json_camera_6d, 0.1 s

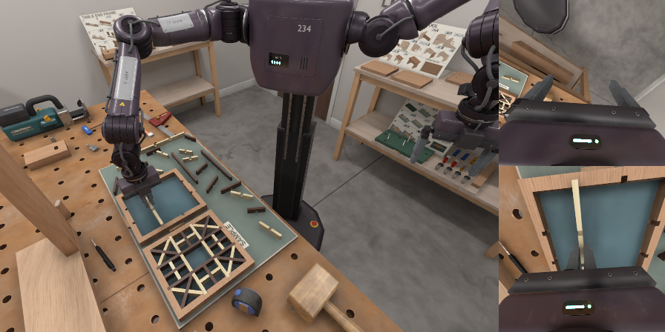R -328 119 837, 2 73 68, 79 -43 44, 7. L 450 -6 597, 2 73 68, 92 25 -29, 110. Base. Camera 702, -2 -73 -68
{"right": {"position": [-0.328, 0.119, 0.837], "rotation": [-0.612, -0.527, 0.589, 0.790, -0.427, 0.439], "gripper": 0.007}, "left": {"position": [0.450, -0.006, 0.597], "rotation": [0.382, -0.637, 0.670, 0.924, 0.247, -0.291], "gripper": 0.110}, "base": [0.000, 0.000, 0.000]}

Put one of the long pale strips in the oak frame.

{"right": {"position": [-0.327, 0.123, 0.841], "rotation": [-0.611, -0.527, 0.590, 0.791, -0.427, 0.439], "gripper": 0.000}, "left": {"position": [0.450, -0.006, 0.597], "rotation": [0.382, -0.637, 0.670, 0.924, 0.248, -0.291], "gripper": 0.110}, "base": [0.000, 0.000, 0.000]}
